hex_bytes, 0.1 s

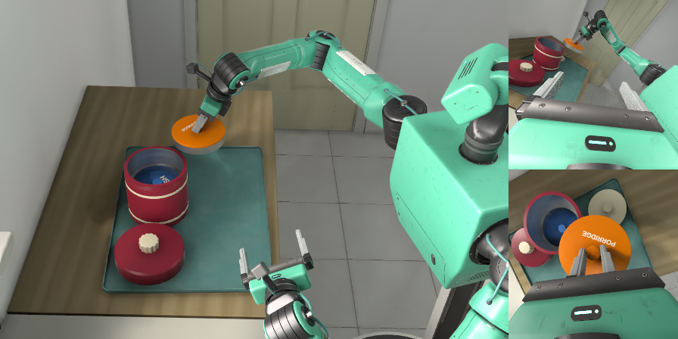R -112 1037 1375, -42 90 10, 22 0 98, 27. L 72 953 862, -13 9 99, 93 -34 15, 110. Base. Camera 2169, 2 66 75, 100 -4 0

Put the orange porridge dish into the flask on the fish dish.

8D872B8078278027B0FFF800800800800800800000800800800
